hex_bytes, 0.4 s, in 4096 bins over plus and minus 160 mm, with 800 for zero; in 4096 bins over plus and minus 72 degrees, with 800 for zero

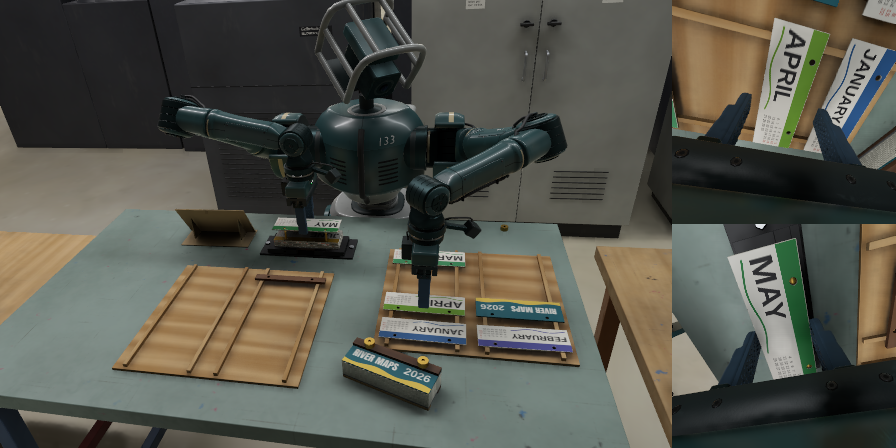R -116 621 1065, 1 100 -1, -19 0 -98, 55. L 130 642 811, -1 100 0, -20 0 -98, 70. Base. Camera 696, -4 51 86, 100 7 0

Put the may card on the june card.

7FE80187B8008008008DB8008008008008008005CE800800800
